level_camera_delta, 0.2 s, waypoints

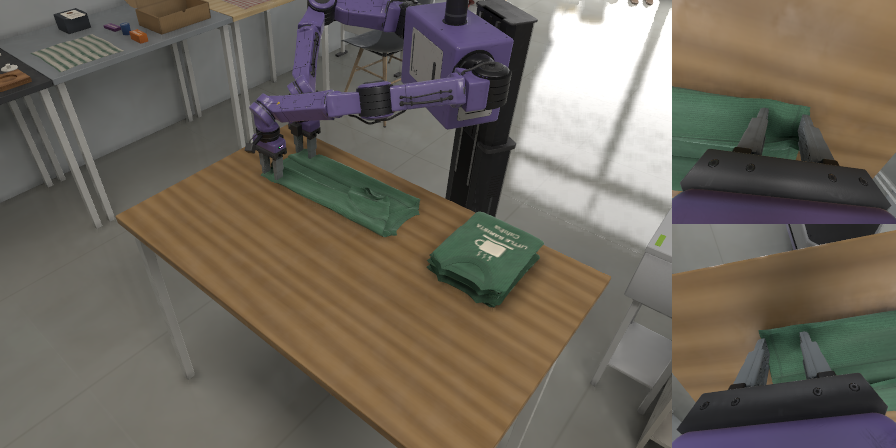R -114 923 1451, 0 100 0, 76 1 -65, 44. L -211 924 1336, -1 100 0, -76 0 65, 44. Base. Camera 941, -1 65 76, 100 2 0

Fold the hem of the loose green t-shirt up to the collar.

R501503499499500499495 L501502498500500500496 B500500500
